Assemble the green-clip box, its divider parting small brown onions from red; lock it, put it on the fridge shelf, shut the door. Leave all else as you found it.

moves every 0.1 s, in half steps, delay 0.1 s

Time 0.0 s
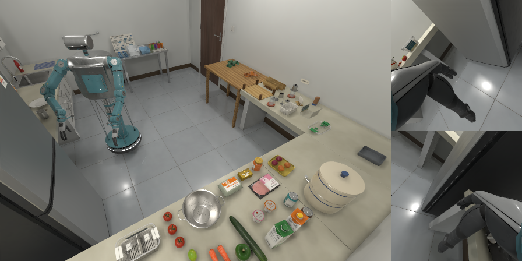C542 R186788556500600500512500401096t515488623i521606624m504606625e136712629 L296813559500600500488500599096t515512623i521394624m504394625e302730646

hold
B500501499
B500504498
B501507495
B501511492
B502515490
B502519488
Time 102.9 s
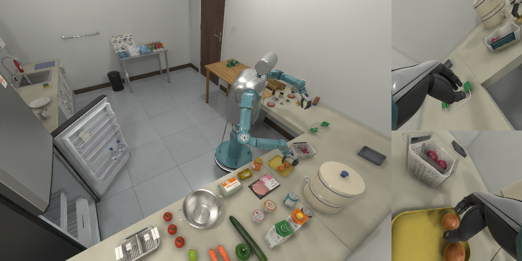C542 R680788469499600496598500478060t515509624i521584626m504584625e586736489 L754745600508599488447514584014t515468625i521439626m504439625e712706694

hold
R500500500
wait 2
Rt500506500i500495500m501494500
Rt500512500i500490500m501489500
Rt500512500i500488500m500488500
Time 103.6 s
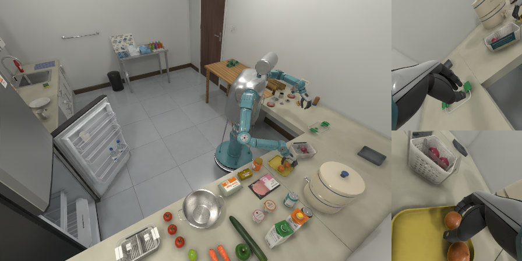C542 R680791469499600496598500478055t515512624i521582626m504582625e586737490 L754745600508599488447514584014t515468625i521439626m504439625e712706694

Rt500511500i500488500m500488500
Rt500498500i500497500m500500499
Rt500504499i500498499m500500499
Rt501510498i500496499m500499499
Rt501515497i500493498m500496499
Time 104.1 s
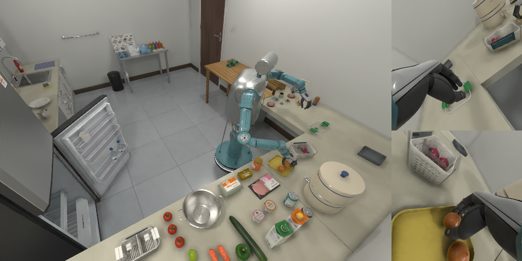C542 R680791469499600496598500478042t515517624i521574626m504575625e586737490 L754745600508599488447514584014t515468625i521439626m504439625e712706694

R500492500t501513498
R500476500t501513498i500490498m500494499
R502454500
R502432502500498500500
R510418508500492502500t501514498
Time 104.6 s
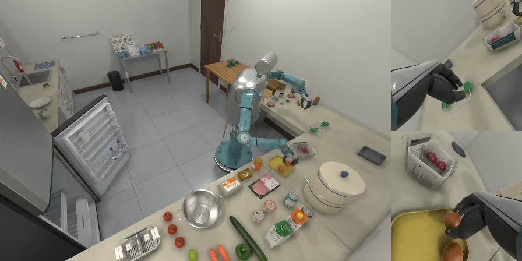C542 R680784469499600496598500478040t515518624i522573625m504573625e586735489 L754745600508599488447514584014t515468625i521439626m504439625e712706694

R522412518500484506500
R536420528498476508500
R546434536498470508500
R550448542498466508500
R552458544498464510500
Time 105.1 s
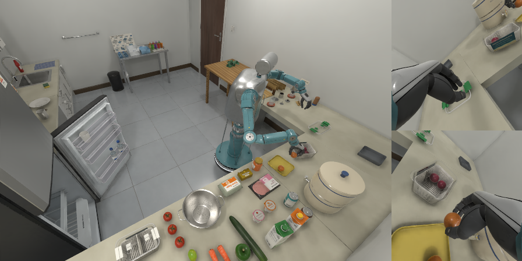C542 R688764475495600494600505497040t515518624i522573625m504573625e594729483 L754745600508599488447514584014t515468625i521439626m504439625e712706694

R552468542500464510500
R552476542500464510500
R552486544498466510500
R552496544498466508500
R550506544498464508500
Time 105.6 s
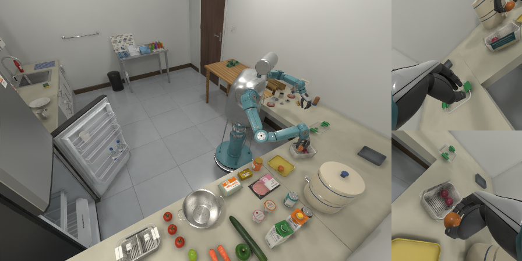C542 R701758487488599490595514529040t515518624i522573625m504573625e615726483 L754745600508599488447514584014t515468625i521439626m504439625e712706694

R550512542498464508500
R548524540498468508500
R542540536498472508500
R528546524500480506500
R512542510
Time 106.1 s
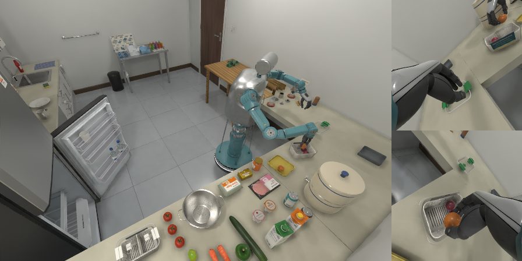C542 R713764497484597484581522555040t515518624i522573625m504573625e632725490 L754745600508599488447514584014t515468625i521439626m504439625e712706694

R502528502
R500516500
hold
hold
hold
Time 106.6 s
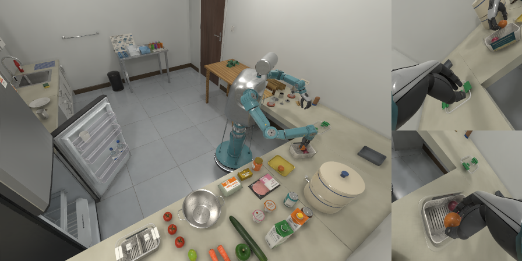C542 R714769497484597484579522556040t515518624i522573625m504573625e634726492 L754745600508599488447514584014t515468625i521439626m504439625e712706694

R498500500
hold
hold
hold
R496514496498498500500
R492532494
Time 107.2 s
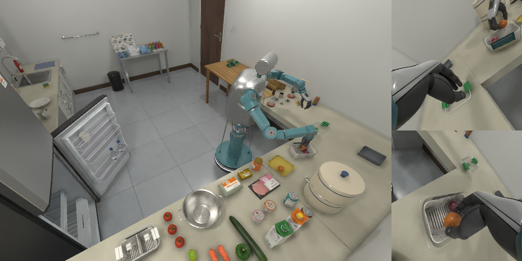C542 R714770497484597484580522557040t515518624i522573625m504573625e634726492 L754745600508599488447514584014t515468625i521439626m504439625e712706694

R490550492
R492558492
R494560496
R498554498
R500542500
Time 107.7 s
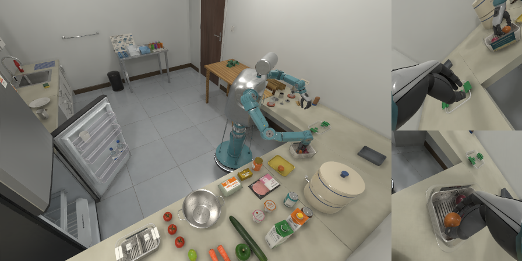C542 R712783496484597483579523557040t515518624i522573625m504573625e632730494 L754745600508599488447514584014t515468625i521439626m504439625e712706694

R502530500
R500518502
Ri499492499
hold
hold
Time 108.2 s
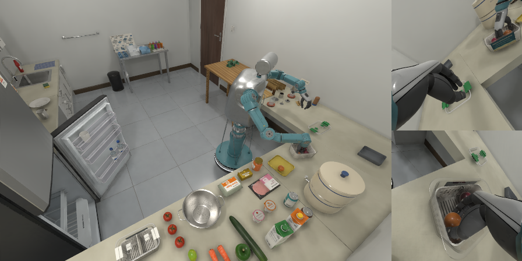C542 R712789496484597483579523557040t515519624i521573625m504573625e632732496 L754745600508599488447514584014t515468625i521439626m504439625e712706694

hold
Rt500510498i499494499m501496499
Rt500503500i500498500m500499500
Rt500499500i500501500m500501500
Rt500499500i500501500m500501500
Rt500499500i500502500m500502500
Rt500498500i500503500m500503500
